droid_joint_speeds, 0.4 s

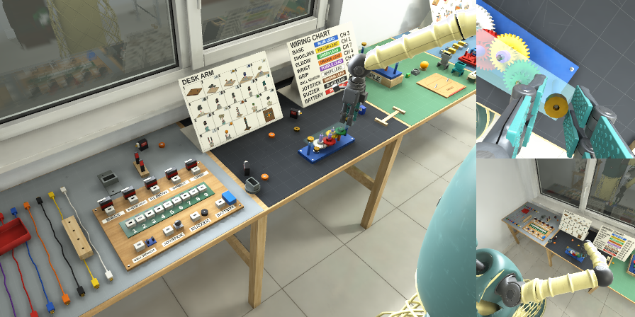R joints 111 49 39 93 -76 -55 -162, 768 -402 104, 0 -1 -100, 28 -96 0, 31. Torso joints 704. Base. Camera 5 716 1017, 60 -45 -66, -59 -80 0

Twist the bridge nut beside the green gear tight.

[0.00, 0.00, 0.00, 0.00, 0.01, 0.00, 0.03, 0.85, 0.000, 0.000, 0.000, 0.000]
